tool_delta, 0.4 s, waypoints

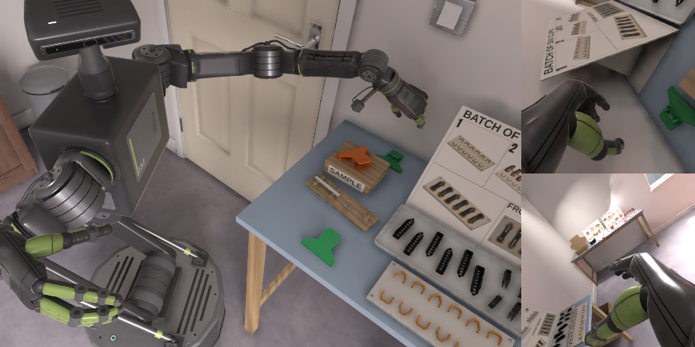R -177 484 279, 91 27 30, 33 -6 -94, 96, tips 15 -12 123, 21 106 124, 4 106 125, -13 107 122, -28 104 102. L 454 732 905, 39 82 42, -73 0 68, 32, tips 15 -15 124, 15 -80 125, 6 -44 75, -10 -40 66, -21 -39 60. Base. Camera 892, 3 73 68, 100 -5 0

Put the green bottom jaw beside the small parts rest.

R500500500 L548501586500501501499t500500500i500501500m500500500r500500500l500500500 B500500500
